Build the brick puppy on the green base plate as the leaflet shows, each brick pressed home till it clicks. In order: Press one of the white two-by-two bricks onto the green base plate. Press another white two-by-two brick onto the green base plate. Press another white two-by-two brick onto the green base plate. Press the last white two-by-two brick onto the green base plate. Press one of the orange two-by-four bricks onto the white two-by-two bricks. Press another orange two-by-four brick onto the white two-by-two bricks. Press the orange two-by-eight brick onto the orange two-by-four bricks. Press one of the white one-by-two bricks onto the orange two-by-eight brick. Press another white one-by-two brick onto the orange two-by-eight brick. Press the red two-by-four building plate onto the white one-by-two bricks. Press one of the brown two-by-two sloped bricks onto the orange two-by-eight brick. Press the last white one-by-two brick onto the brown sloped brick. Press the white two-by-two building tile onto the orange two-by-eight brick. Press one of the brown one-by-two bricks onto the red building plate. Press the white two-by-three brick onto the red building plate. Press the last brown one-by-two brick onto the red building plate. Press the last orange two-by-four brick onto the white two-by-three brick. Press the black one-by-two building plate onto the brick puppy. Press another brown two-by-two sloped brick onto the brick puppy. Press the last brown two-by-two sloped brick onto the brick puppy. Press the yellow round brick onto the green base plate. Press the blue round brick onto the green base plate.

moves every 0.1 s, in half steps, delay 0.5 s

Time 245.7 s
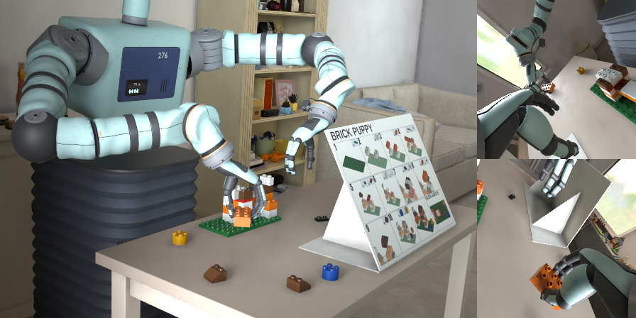C513 R507592546500600499599500510025t513520604i518558605m503558605e417554517 L539579582500600500566500575058t513496604i518425605m504425605e554517669

R495490604503456500500e557512533
R495494587500460500500
R494498565500468500500
R498506538503478500500
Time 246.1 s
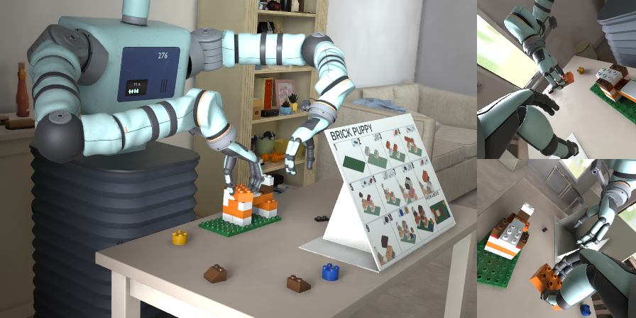C513 R506589569500600499592500539025t513520604i518558605m503558605e425555519 L539579583500600500566500575058t513496604i518425605m504425605e554517669

R497514517503488500500
R496510505500494500500
hold
hold
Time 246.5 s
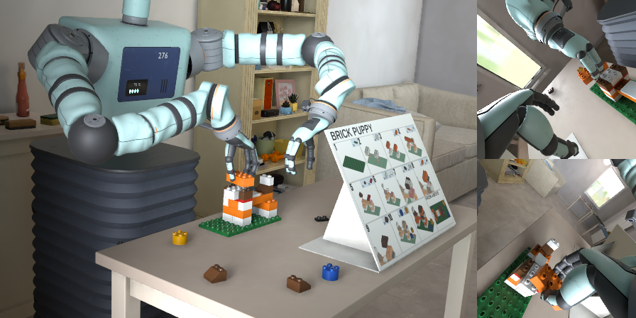C513 R505587591500600499575501567025t513520604i517558605m503557605e438556526 L539579583500600500566500575058t513496604i518425605m504425605e554517669

R496500501500496497500
R493502500498494494500
R494502499499496496500
hold
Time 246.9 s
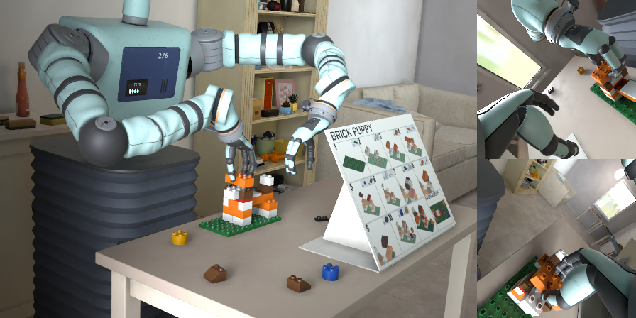C513 R505590597500600500566500575025t513520604i517558605m503557605e440558528 L539579583500600500566500575058t513496604i518425605m504425605e554517669

hold
hold
hold
Rt501532486m501484493
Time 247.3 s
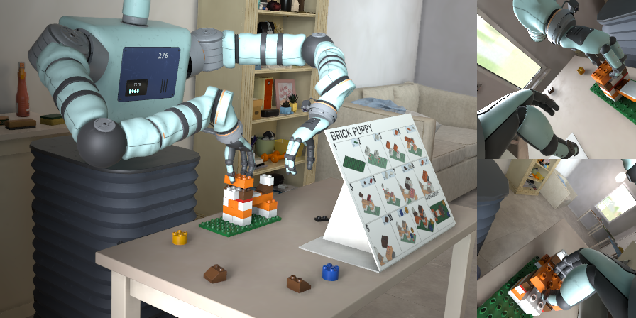C513 R504590597502600499564499577025t513520604i517558605m503557605e439559528 L539579583500600500566500575058t513496604i518425605m504425605e554517669

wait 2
R498498501
R497498502498498501500
R497498502
R498498501
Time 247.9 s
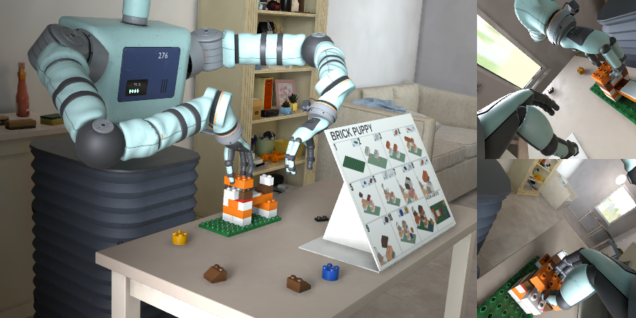C513 R504591597502600500564499577025t513520604i517558605m503557605e439559528 L539579583500600500566500575058t513496604i518425605m504425605e554517669

R498500501
R497502500
R497504500
R498506501
